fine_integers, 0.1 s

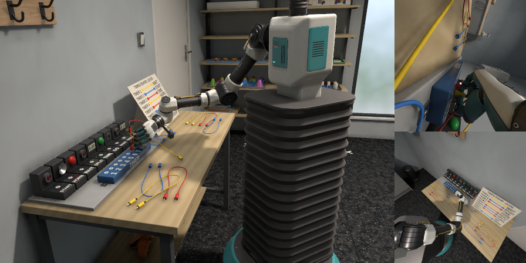R 579 -368 782, 90 -14 -42, 19 98 7, 1, tips 17 35 106, 19 56 108, 7 45 62, -10 43 55, -22 42 50. Base. Camera 878 947 1307, -40 -85 -34, -90 44 -3
57919,-36765,78225,2398,19914,-515,65,1676,3480,10601,1851,5620,10798,656,4469,6245,-986,4342,5532,-2193,4209,5035,0,0,0

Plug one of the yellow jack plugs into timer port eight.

57690,-37058,76992,2395,19948,-537,0,1976,5380,9501,2251,3820,9598,655,4448,6320,-997,4310,5551,-2155,4213,5040,8,13,-3
